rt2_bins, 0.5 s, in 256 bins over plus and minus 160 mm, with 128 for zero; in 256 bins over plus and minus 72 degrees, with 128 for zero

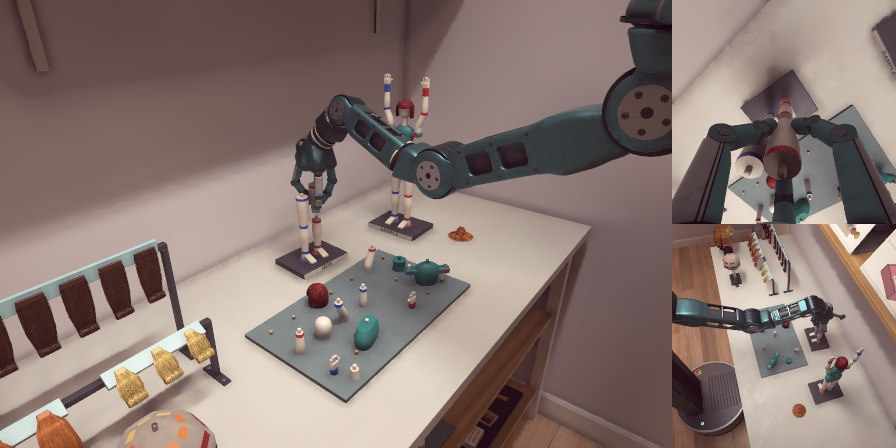R 729 -48 158, 11 -4 -99, -92 -38 -9, 19, tips 0 -17 151, 15 9 151, -16 9 151. Base. Camera -10 674 596, 61 -66 -44, -74 -67 -2

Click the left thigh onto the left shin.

0 129 127 119 129 130 129 247 128 128 128 128 128 128 128 128 128 128 128 128
